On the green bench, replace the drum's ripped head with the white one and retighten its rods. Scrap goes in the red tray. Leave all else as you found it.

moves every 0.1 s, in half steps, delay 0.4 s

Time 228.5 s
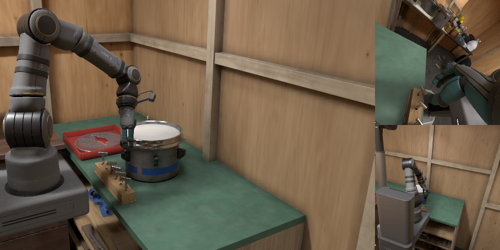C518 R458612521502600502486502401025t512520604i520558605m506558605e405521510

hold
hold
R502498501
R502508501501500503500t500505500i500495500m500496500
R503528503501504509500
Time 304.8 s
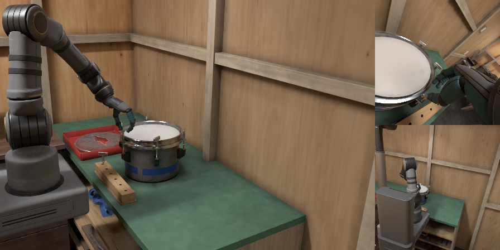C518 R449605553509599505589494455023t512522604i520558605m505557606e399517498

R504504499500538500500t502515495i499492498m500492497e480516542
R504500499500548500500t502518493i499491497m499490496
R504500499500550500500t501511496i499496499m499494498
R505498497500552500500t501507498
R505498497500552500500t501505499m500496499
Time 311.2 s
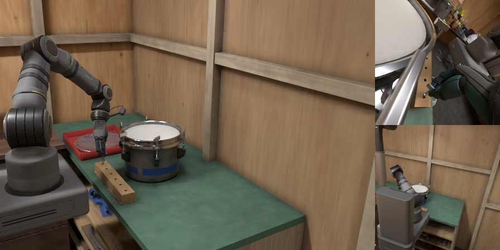C518 R428632565503600502498502400003t513531605i520548606m506545606e393541534

hold
R503482499
R503462497
R504442495
R506426494500498500500
R517406499500488500500
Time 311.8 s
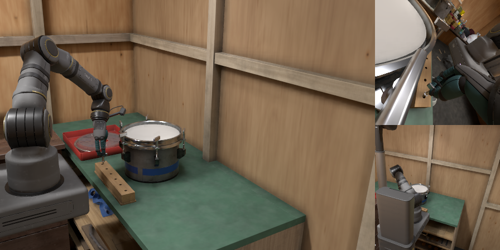C518 R428633565503600502498502400001t513532605i520548605m505545606e393541534

R528384505498476499500
R542360514499462497500
R555344520499452497500
R569338527499442496500
R584342533499434496500
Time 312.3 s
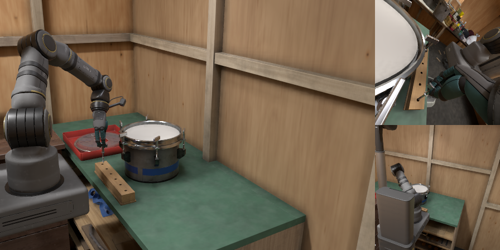C518 R429619565503600503501503400001t513532605i520548605m505545606e393534528

R602354543500424494500
R618374551500416494500
R634404560500410494500
R645436566499404491500
R651476567499402491500
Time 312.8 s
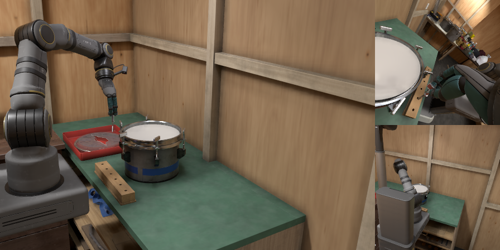C518 R441589570503600504536502407001t513532605i520548605m505545606e397528521

R651510567501400492500
R643546565501400492500
R632570561502400492500
R610584550502408492500
R586588538502422492500
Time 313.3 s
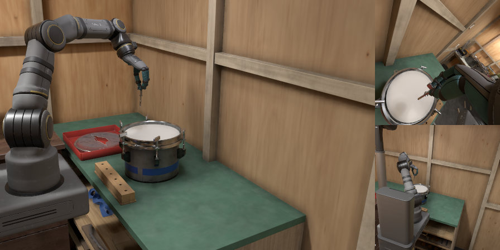C518 R467574582504600506584500446001t513532605i520548605m505545606e405530523

R557578525504446495500
R530568512503470497500
R513546504
hold
hold
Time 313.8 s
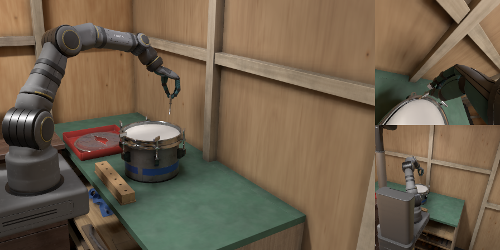C518 R490588593504600508600496504001t513532605i520548605m505545606e415532524

Rt500511496i499494498
hold
hold
R503508499501500498500
R503516497501500496500
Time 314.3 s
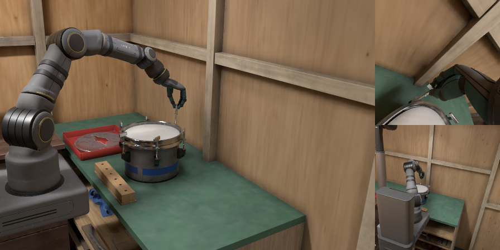C518 R492595594504600509599495513001t513532605i520548605m505545606e416533525

R503522497
R503522499501500496500
R503516499
hold
hold
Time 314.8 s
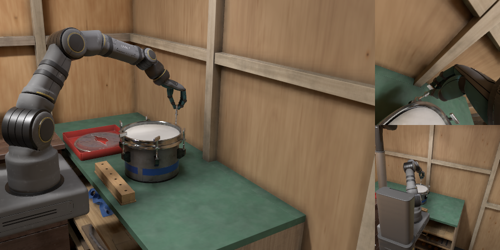C518 R493597594505599509599494513001t513532605i520547605m505545606e415534525

hold
R501498498
hold
R501506498
R501522498e494508511
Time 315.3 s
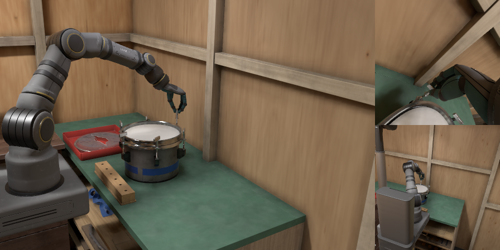C518 R493599594506599510599492513001t513532605i520547605m505545606e415534526

R501536496
R501544498498500499500
R501540498
R503530499
R503518499
hold
R501502498
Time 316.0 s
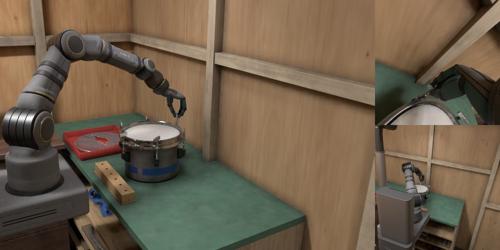C518 R493606594507599509599492513001t513532605i520547605m505545606e414536528

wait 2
Rt500508497i499496498m500495497
Rt500503499i500499499m500498499
Rt500499500i500501500m500501500
Rt500499500i500501500m500501500
Rt500498500i500502500m500502500
Rt500498500i500502500m500502500
Rt500494500i500505500m499507500
Rt500490500i500510500m500511499
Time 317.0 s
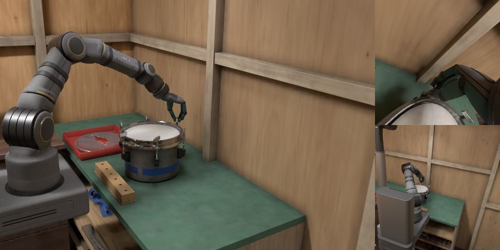C518 R493608594507599509599492513005t513531605i520549605m505547606e414537529

Rt500490500i500510500m500511499
Ri500506500
hold
hold
R504498501
R515496518501494503500
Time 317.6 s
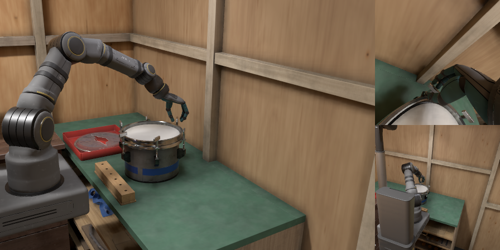C518 R493608594507599509599492513026t512520605i520559605m505559605e414537529

R529494535500490506500
R548496532500486506500
R560498517501486504500
R553498486501486503500
R538498460502484501500
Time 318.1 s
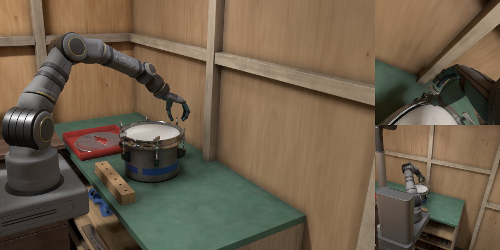C518 R494608596506599509599493515029t512519605i520560605m505561605e417538530

R505498447501484498500
R474500450501484498500t498502499
R450500478500484500500
R443500509500484500500t498499500
R460500540499484502500
